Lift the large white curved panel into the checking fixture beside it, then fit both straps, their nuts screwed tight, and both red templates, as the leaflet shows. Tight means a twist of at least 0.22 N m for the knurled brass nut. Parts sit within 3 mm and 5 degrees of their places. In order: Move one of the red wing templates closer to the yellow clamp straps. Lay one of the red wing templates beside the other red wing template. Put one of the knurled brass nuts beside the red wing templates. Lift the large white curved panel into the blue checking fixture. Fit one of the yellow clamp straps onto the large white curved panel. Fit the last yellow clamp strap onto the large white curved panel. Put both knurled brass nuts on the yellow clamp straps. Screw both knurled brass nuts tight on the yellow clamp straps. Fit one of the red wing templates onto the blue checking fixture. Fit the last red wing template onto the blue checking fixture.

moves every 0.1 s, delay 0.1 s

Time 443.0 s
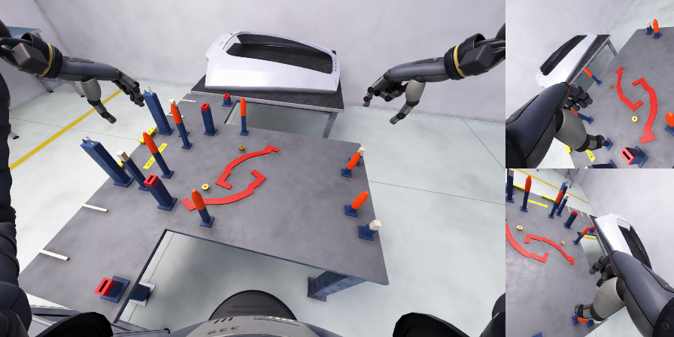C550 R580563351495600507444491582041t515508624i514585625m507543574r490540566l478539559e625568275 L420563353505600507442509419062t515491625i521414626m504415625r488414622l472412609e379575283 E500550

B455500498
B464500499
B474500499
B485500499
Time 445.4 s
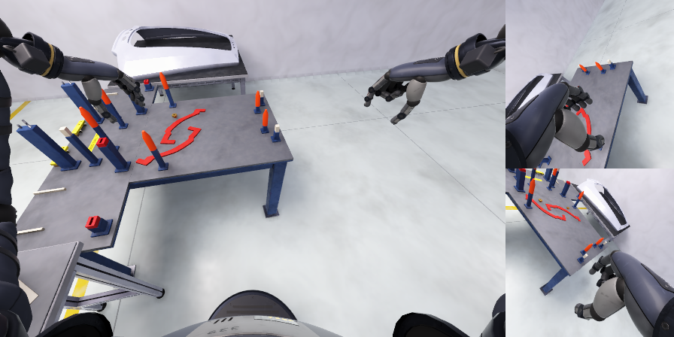C550 R580563350495600507444491583041t515508624i514585625m507543574r490540566l478539559e625568274 L420563353505600507442508419062t515491625i521414626m504415625r488414622l472412609e379575283 E500550

B428503452
B429504451
B430504452
B432503456
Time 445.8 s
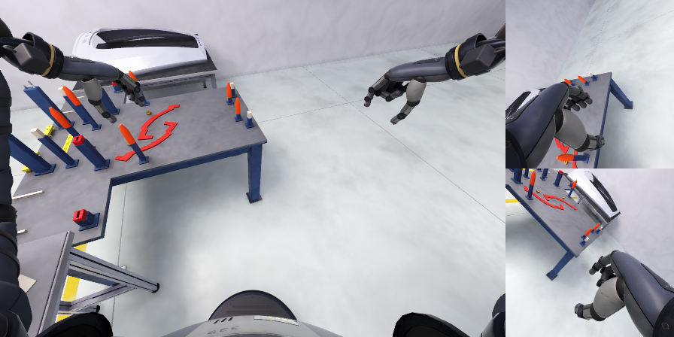C550 R580563350495600507444491583041t515508624i514585625m507543574r490540566l478539559e625568274 L420563353505600507442508419062t515491625i521414626m504415625r488414622l472412609e379575283 E500550

B434503458
B437503458
B441503460
B445502464
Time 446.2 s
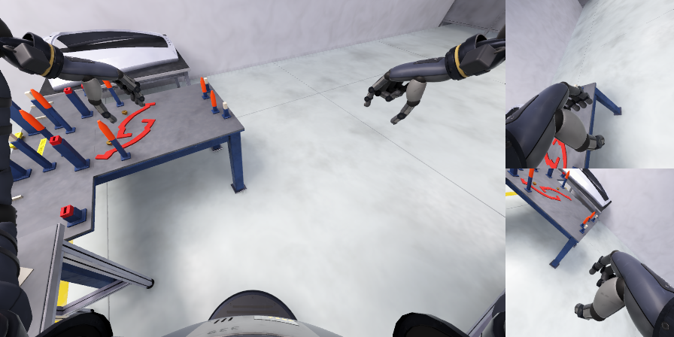C550 R580563350495600507444491583041t515508624i514585625m507543574r490540566l478539559e625568275 L420563353505600507442509419062t515491625i521414626m504415625r488414622l472412609e379575284 E500550

B449502467
B454502469
R498500501 B459502472
B465501477
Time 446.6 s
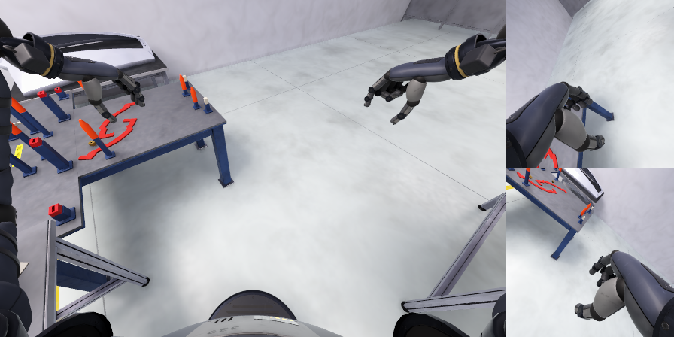C550 R580563351495600507444491583041t515508624i514585625m507543574r490540566l478539559e625568275 L420563353505600507442509419062t515491625i521414626m504415625r488414622l472412609e379575284 E500550

L499501501 B470501482
L498501501 B476501486
R499501502 B481501489
B488501493
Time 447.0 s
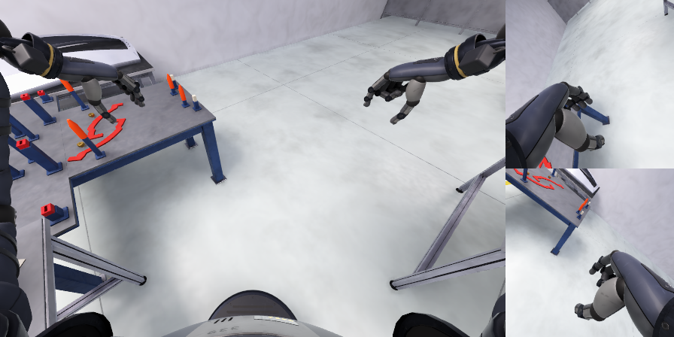C550 R580563351495600507444491583041t515508624i514585625m507543574r490540566l478539559e625568275 L420563353505600507442509419062t515491625i521414626m504415625r488414622l472412609e379575283 E500550

B494501497
B497501498
B494501494
B488501490
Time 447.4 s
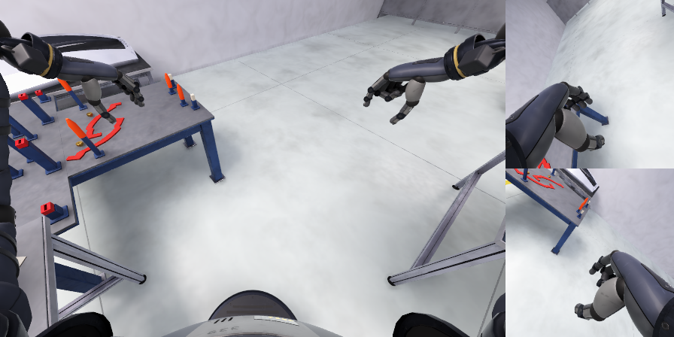C550 R580564350495600507444492583041t515508624i514585625m507543574r490540566l478539559e625568274 L420563353505600507442508419062t515491625i521414626m504415625r488414622l472412609e379575282 E500550

L501498497 B482501487
B476501486
B470501484
R499499499 B464501481
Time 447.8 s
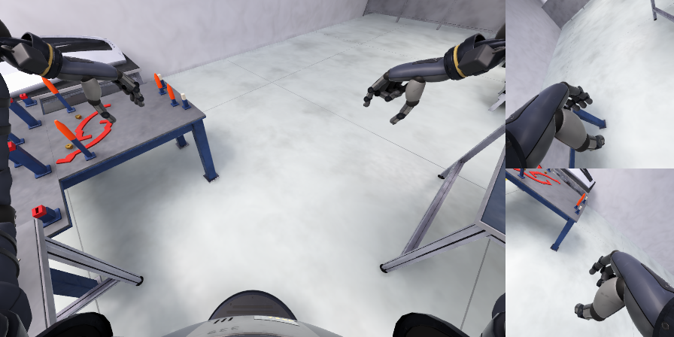C550 R580563351495600507444491583041t515508624i514585625m507543574r490540566l478539559e625568274 L420563353505600507442508419062t515491625i521414626m504415625r488414622l472412609e379575283 E500550

B459501478
R500499498 L501499499 B455501474
B450501471
B445501467
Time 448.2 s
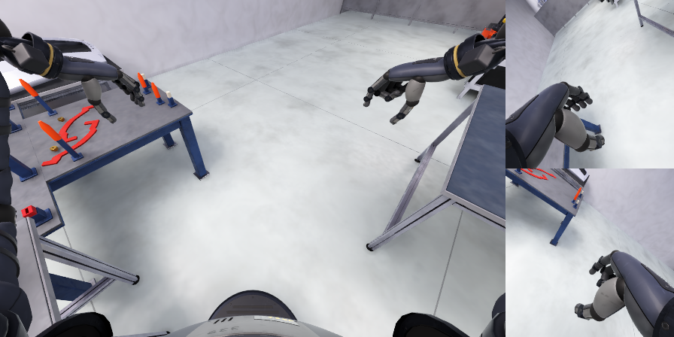C550 R580563350495600507444492583041t515508624i514585625m507543574r490540566l478539559e625568274 L420563353505600507442508419062t515491625i521414626m504415625r488414622l472412609e379575283 E500550

B441501464
R500499498 B438502460
R500499498 B435502457
B433502456
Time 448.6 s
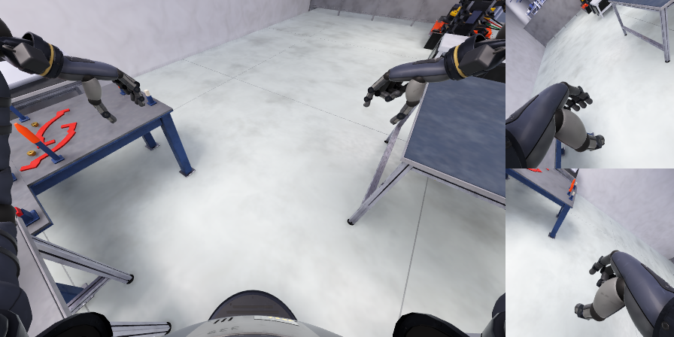C550 R580563350495600507444491583041t515508624i514585625m507543574r490540566l478539559e625568274 L420563353505600507442508419062t515491625i521414626m504415625r488414622l472412609e379575283 E500550

B431502454
B429503451
B428503450
L500500499 B427503451
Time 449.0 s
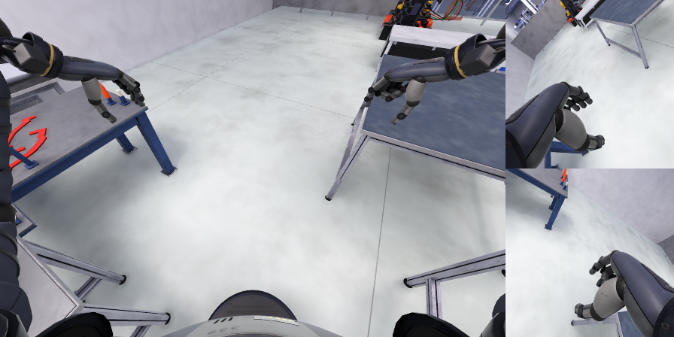C550 R580563350495600507444491583041t515508624i514585625m507543574r490540566l478539559e625568274 L420563353505600507442508419062t515491625i521414626m504415625r488414622l472412609e379575283 E500550

B427503451
B428503450
B429503451
B430503452
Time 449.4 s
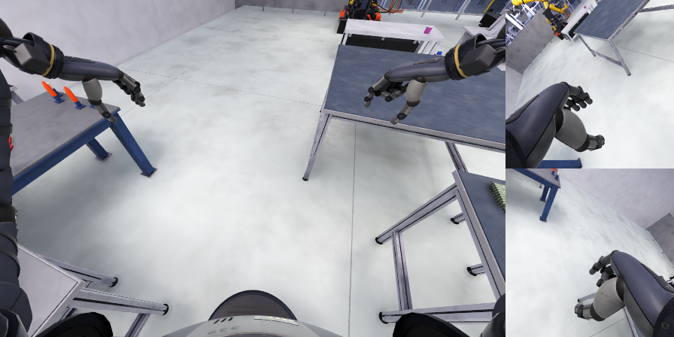C550 R580563350495600507444491583041t515508624i514585625m507543574r490540566l478539559e625568274 L420563353505600507442508419062t515491625i521414626m504415625r488414622l472412609e379575283 E500550

B432503453
B435503455
B438503458
B441502461
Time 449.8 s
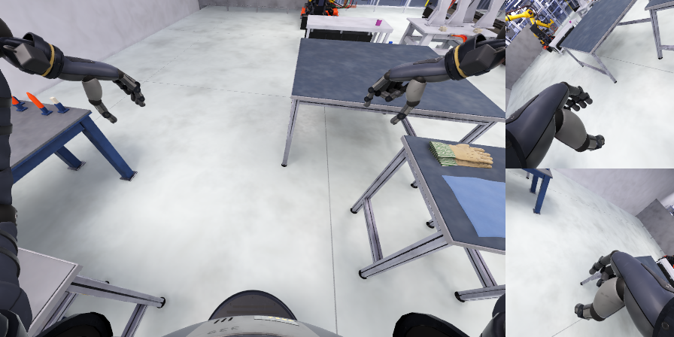C550 R580563350495600507444491583041t515508624i514585625m507543574r490540566l478539559e625568275 L420563353505600507442508419062t515491625i521414626m504415625r488414622l472412609e379575284 E500550

B445502464
B449502465
B454502468
L499500501 B459501473
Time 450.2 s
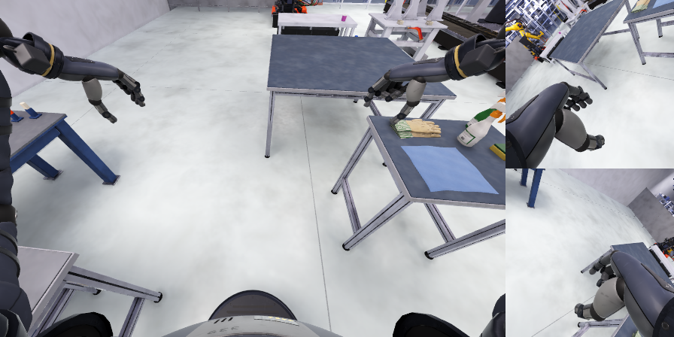C550 R580563350495600507444491583041t515508624i514585625m507543574r490540566l478539559e625568275 L420563353505600507442509419062t515491625i521414626m504415625r488414622l472412609e379575284 E500550

B464501477
B469501480
R498500502 L499501501 B475501484
B481501489
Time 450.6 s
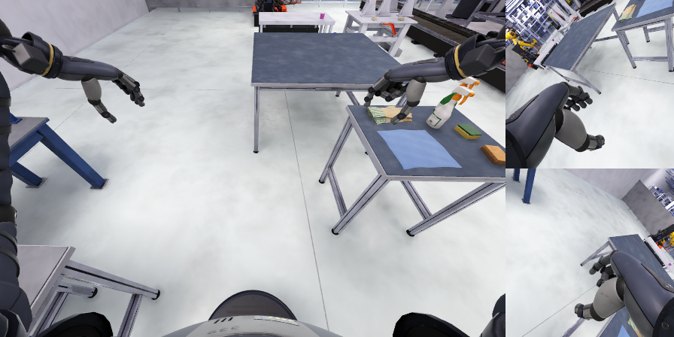C550 R580563351495600507444491583041t515508624i514585625m507543574r490540566l478539559e625568275 L420563353505600507442509419062t515491625i521414626m504415625r488414622l472412609e379575284 E500550

L499501501 B488500493
B494500496
hold
L500501502 B499500501
